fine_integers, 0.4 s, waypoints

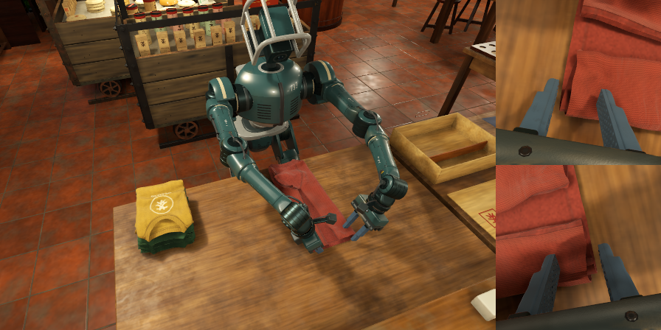R 640 -77 829, -3 44 -90, 100 -1 -4, 42. L 637 53 829, -3 -44 -90, -100 0 3, 41. Base. Camera 1102 -439 1691, -70 22 -68, 31 95 -2
63992,-7693,82887,-19698,-19337,-4183,4154,63725,5338,82863,19593,-19481,4222,4091,0,0,0

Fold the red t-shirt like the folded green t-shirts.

63966,-7703,81851,-19706,-19342,-4179,4154,63713,5345,81834,19609,-19479,4217,4091,2,0,0
